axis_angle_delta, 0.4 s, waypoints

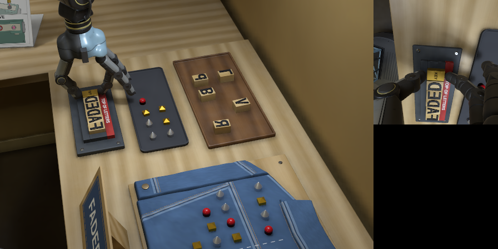R 397 355 22, 0 0 -100, 95 30 0, 38, tips 0 -32 176, 30 100 175, 0 30 178, -30 99 175. Camera 709 -760 873, -5 76 -65, 100 4 -2

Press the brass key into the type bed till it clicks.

position: 0.1 0.0 0.2; rotation: 0.30 0.17 0.94 0.1; gripper: 4.8; thumb: 0.0 -0.5 0.0; index: 0.0 2.2 -1.5; middle: 0.0 0.5 0.0; ring: 0.0 2.0 -1.4
